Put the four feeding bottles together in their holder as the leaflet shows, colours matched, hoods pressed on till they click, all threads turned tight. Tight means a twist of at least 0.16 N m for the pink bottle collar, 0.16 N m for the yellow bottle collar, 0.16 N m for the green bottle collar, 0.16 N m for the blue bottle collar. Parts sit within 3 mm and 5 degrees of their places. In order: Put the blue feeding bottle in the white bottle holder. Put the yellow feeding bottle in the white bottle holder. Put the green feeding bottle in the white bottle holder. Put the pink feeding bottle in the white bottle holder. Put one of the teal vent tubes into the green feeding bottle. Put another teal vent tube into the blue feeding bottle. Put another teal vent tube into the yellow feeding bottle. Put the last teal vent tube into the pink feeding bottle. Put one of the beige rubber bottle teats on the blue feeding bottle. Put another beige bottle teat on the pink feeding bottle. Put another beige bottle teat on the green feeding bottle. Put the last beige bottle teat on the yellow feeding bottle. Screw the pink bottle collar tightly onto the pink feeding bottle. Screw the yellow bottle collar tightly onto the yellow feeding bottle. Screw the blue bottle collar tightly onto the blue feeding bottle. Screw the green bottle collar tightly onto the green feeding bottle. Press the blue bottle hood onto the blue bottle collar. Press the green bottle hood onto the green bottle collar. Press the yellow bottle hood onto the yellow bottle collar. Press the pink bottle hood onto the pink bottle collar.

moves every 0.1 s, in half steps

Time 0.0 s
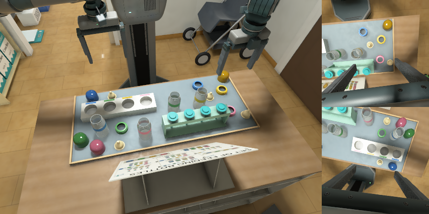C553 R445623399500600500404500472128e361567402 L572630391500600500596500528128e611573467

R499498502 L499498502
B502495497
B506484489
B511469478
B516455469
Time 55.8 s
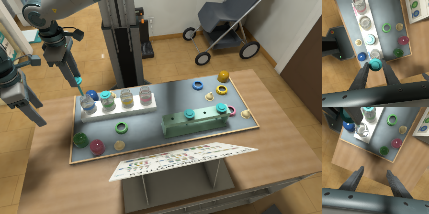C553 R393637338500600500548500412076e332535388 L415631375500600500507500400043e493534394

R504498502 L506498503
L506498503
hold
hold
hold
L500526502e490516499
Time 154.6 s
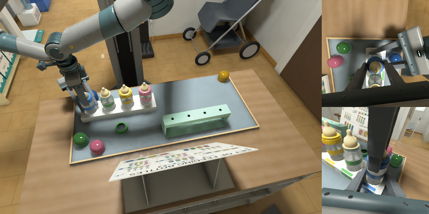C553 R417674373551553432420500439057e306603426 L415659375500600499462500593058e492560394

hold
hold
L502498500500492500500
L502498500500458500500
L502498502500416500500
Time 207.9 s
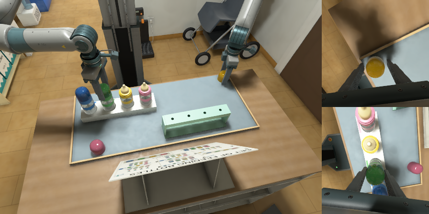C553 R436656380501600499488499401056e351589389 L584686437500600500491500400074e602556492

L498498502500500500460
L498498502500500500460
L498498502500500500490
L498498502500500500490
L498498502500500500490
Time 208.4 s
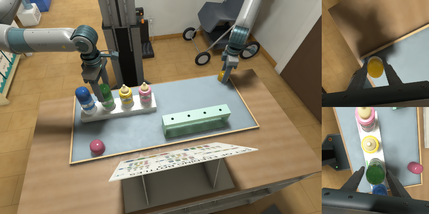C553 R436656380500600500488500401072e351589389 L584686437500600500491500400049e602556492

L498496502500500500490
hold
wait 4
R498468502 L490466497
R498434502 L475434491
R496400496500504500500e503442476 L444402477500500502500
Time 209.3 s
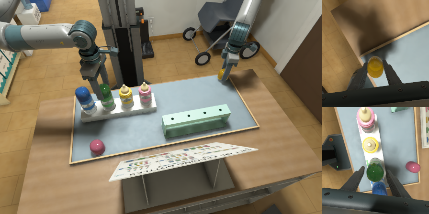C553 R436650380500600500488500401072e351587388 L582680436500600500491500400049e603555495

R495390487500508500500 L411392467
R493404459500522500500 L384396456500500504500
R492434431502536500500 L369408448501500506500
R488476398502554500500 L360422443
R488510376500566500504 L354430441501502506500
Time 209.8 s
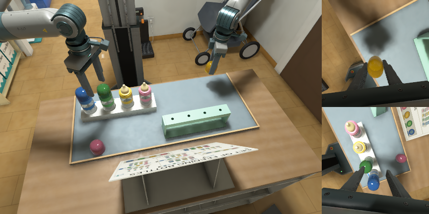C553 R435635367500600500465500406072e352576385 L558660425497600500491500400049e603553490

R487538368500570500500 L350438440501502506500
R487558368498570500500 L350444442501502508500e469498369
R487576374498568500500 L348450442501500508500e460494360
R488590382496564500500 L348452440501500508500e449494355
R488606394496556502500 L346454440e439494352
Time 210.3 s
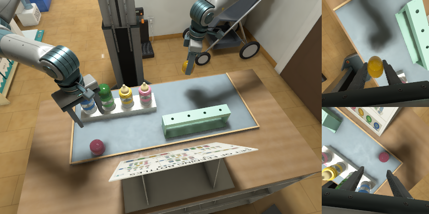C553 R433649340500600501424501435076e360580384 L526649412492600501491500400049e596552463

R490614410496548502500 L346460440501500506500e429500355
R493608441496532500500 L344462439499500506500e418498357
R494592469496518500500 L344464439499502508500e409496364
R495558491 L344466439499502508500
R498528500 L344468439499502508500
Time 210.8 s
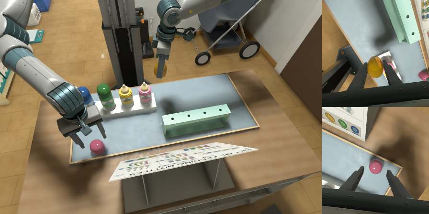C553 R432669329500600501413500450076e370588386 L493642399488599501490500401049e579551432

L344472439499500508500
L344476439e381506395
R498500502 L356482443499500506500e386504410
L373488451499500506500e398504428
L411506465
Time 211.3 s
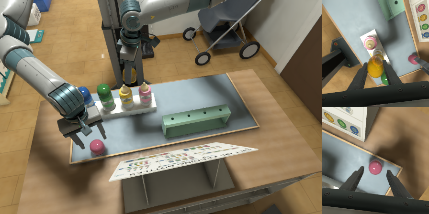C553 R432669329500600500413500450076e370589386 L463638386484599502490500401049e554552411

L450522482
L482522496
hold
hold
L500500502
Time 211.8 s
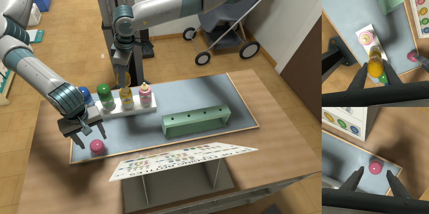C553 R432669329500600500413500450076e370589386 L459641385483599501490500401049e549554408

hold
L500502502
L502518502
L504540500
L504556500
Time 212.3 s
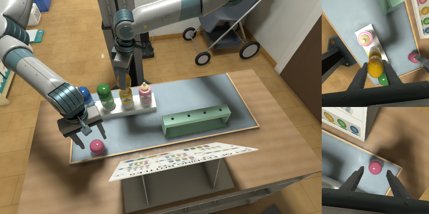C553 R432669329500600500413500450076e370589386 L459645384483599502490500401049e549556408

L502560500
L502550502
L500534504500500500490
L496516504500500500490
L492504503500500500490
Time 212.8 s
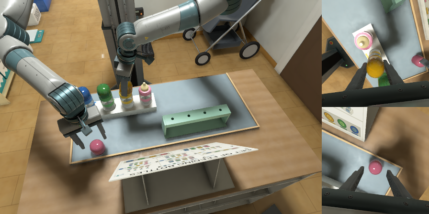C553 R432669329500600500413500450076e370589386 L459654384483599502490500401054e548563408

L488500503500500500490
L488498503498500498490
L490500503497500492490
L494502503496500481500e455484475
L496504502497500473500
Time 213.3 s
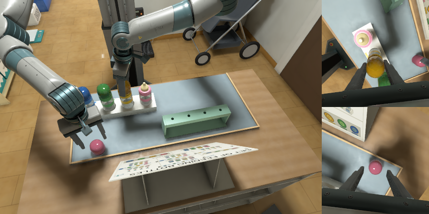C553 R432669329500600500413500450076e370589386 L457655385489599501490499401056e544562406

L498504502497500471500
L502502502498500480500
L506502503
L508500501
hold
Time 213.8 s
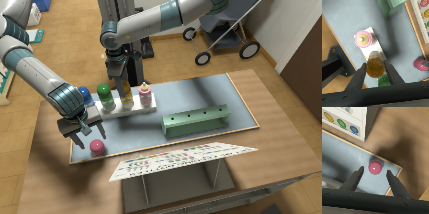C553 R432669329500600500413500450076e370589386 L458655384500600500490500401056e536560402

hold
hold
hold
L500506502
L500514502
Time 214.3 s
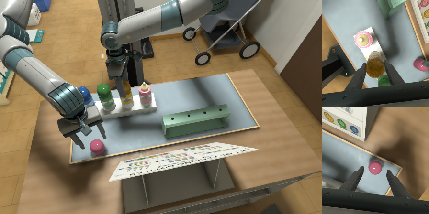C553 R432669329500600500413500450076e370589386 L458656384500600500490500401056e536560402

L500522502
L500528502
L500528502
hold
L500510502
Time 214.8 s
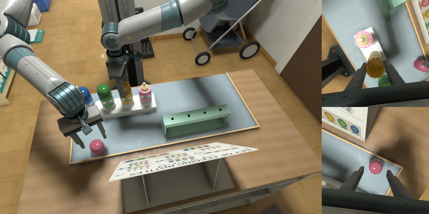C553 R432669329500600500413500450076e370589386 L458656385500600500490500401056e536561402

L500492502
L500478502
L500464502
L500466504
hold
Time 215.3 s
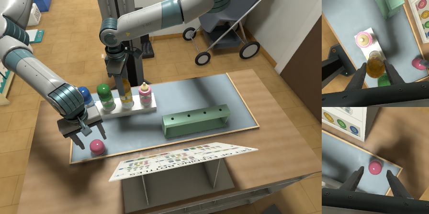C553 R432669329500600500413500450076e370589386 L458652384500600500490500401056e537558402

hold
hold
hold
hold
hold
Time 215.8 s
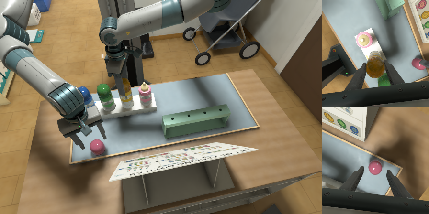C553 R432669329500600500413500450076e370589386 L458652384500600500490500401056e537558402

R502496504 L502498504
hold
hold
hold
hold
R498522502
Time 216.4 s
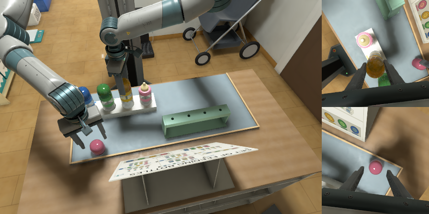C553 R433669329500600500413500450076e370589386 L458652384500600500490500401056e537558402

R498548502
R498572502
R500578502 L500502502
R500568502 L500516502
R498554504 L500528502
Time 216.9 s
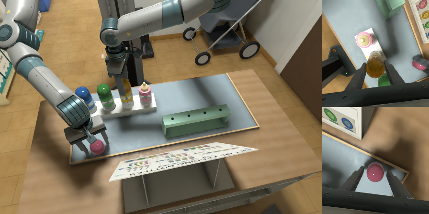C553 R432684329500600500413500450076e374595389 L458653384500600500490500401056e537558402

R500530502 L500526502
L500514502
hold
R500496502500500500460 L500500504500500500516
R500496502500500500460
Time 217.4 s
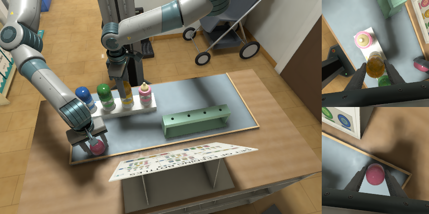C553 R432687329500600500413500450056e376597390 L458656384500600500490500401072e536561402

R500496502500500500460
R500498502500500500490
R500498504500500500490
R498498504500500500490 L500498502
R500498504500500500490
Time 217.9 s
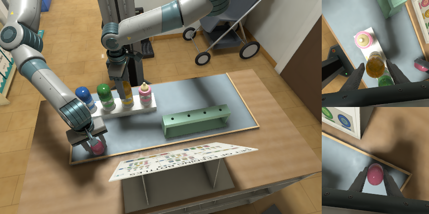C553 R432687329500600500413500450049e376597390 L458656384500600500490500401072e536561402

hold
R500496502
hold
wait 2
L500462502e500470496
R500492504 L502424500
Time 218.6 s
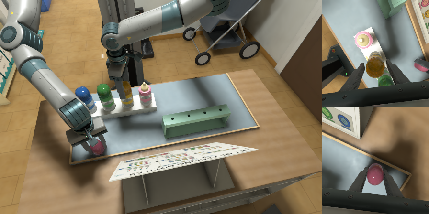C553 R432686329500600500413500450049e376597390 L458655385500600500490500401072e536560402

R503466508e491482493 L511388493
R508432515498500500500 L526380485
R521394531 L559396461
R536374551498500498500 L592422438500500500504
R552368569496500498500 L620458418
